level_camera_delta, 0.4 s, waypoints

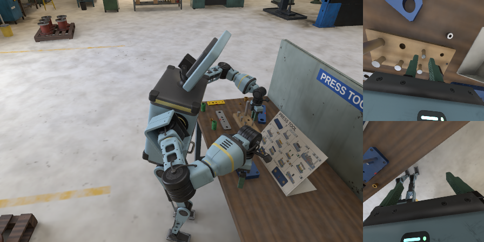R 250 770 653, 0 100 0, -23 1 -97, 110. L 523 991 1361, 0 100 0, 16 0 -99, 28. Base. Camera 1087, 0 60 80, 100 0 0

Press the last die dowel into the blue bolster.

R500500500 L501538499 B500500500
